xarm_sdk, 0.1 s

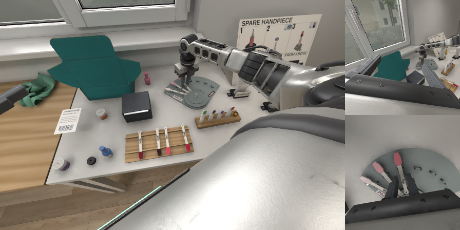R 520 -387 28, 0 0 -100, -5 -100 0, 23. L 423 129 380, 54 -84 -7, -79 -48 -38, 110. Base. Head -33 56. Camera 100 -38 525, 47 -30 -83, -54 -84 0
right.set_servo_cartesian([520.0, -387.3, 28.0, -179.9, 0.3, -3.1])
right.set_gripper_position(177)
left.set_servo_cartesian([423.0, 128.8, 379.9, -100.3, -67.0, -137.4])
left.set_gripper_position(850)
base.move(0.0, 0.0, 0.0)
head.move(-32.5, 56.0)

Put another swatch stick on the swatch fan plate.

right.set_servo_cartesian([513.9, -379.7, 57.8, -179.8, 0.2, 3.1])
left.set_servo_cartesian([422.9, 128.8, 379.9, -100.3, -67.0, -137.4])
base.move(0.1, 0.1, 0.0)
